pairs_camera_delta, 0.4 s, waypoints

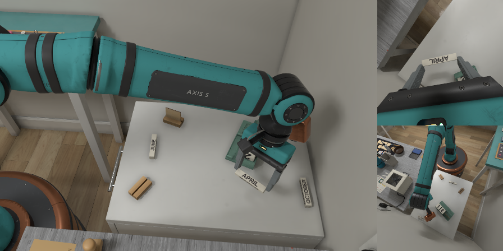R 159 120 767, -16 76 62, -75 -50 42, 81. Camera 1475, 0 -63 -77

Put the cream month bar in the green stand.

position x=-11 y=-50 z=+27 rotation rx=+15.6 ry=+34.6 rz=+7.3 grip=-10
